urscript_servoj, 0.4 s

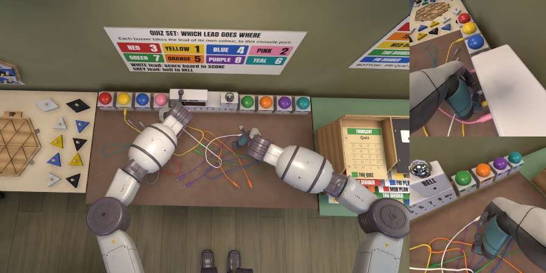R joints 102 30 -99 90 65 -67 127, 790 -12 81, -4 53 -85, 57 -68 -45, 10, tips 24 37 133, 26 80 136, 9 54 92. L joints 97 34 -92 65 61 -75 136, 924 285 53, 29 -34 -90, 1 -93 36, 0, tips 24 -47 133, 27 -71 136, 9 -56 79. Torso joints 493. Base. Camera 550 147 1236, 22 0 -98, 2 -100 1
servoj([1.7839, 0.5254, -1.7355, 1.5708, 1.1325, -1.1739, 2.2095]) # right
rq_move(233) # right
set_thumb([0.024, 0.037, 0.133]) # right
set_index([0.026, 0.080, 0.136]) # right
set_middle([0.009, 0.054, 0.092]) # right
servoj([1.6932, 0.5848, -1.6002, 1.1281, 1.0622, -1.3145, 2.3794]) # left
rq_move(255) # left
set_thumb([0.024, -0.047, 0.133]) # left
set_index([0.027, -0.071, 0.136]) # left
set_middle([0.009, -0.056, 0.079]) # left
set_torso([0.493])
set_base([0.000, 0.000, 0.0000])

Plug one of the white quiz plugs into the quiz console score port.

servoj([1.7820, 0.5231, -1.7356, 1.5641, 1.1343, -1.1717, 2.2053]) # right
set_middle([0.009, 0.054, 0.093]) # right
servoj([1.6935, 0.5636, -1.5960, 1.0879, 1.0662, -1.3077, 2.3572]) # left
set_thumb([0.029, -0.064, 0.123]) # left
set_index([0.031, -0.052, 0.123]) # left
set_middle([0.009, -0.056, 0.078]) # left
set_base([0.000, 0.000, -0.0004])
